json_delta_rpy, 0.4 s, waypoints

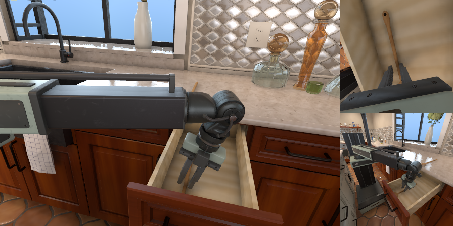R 725 237 779, -30 1 -95, 95 0 -30, 22. Camera 771 -211 1201, -20 88 -42, 97 24 4

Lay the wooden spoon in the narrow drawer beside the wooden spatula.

{"arm": {"position": {"x": -0.3, "y": 0.0, "z": 97.9}}}
